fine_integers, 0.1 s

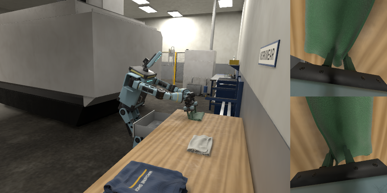R 682 -83 818, 24 -1 -97, 97 1 24, 29. L 686 135 819, 24 0 -97, -97 0 -24, 29. Base. Camera 975 -2084 1449, -38 90 -20, 92 39 2
68191,-8346,81827,20819,20917,2510,2928,68618,13489,81884,-20905,21017,-2536,2866,0,0,0

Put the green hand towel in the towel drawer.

68515,-8364,81717,20634,20733,2800,2247,68968,13604,81671,-20670,20789,-2889,2282,-5,-17,0
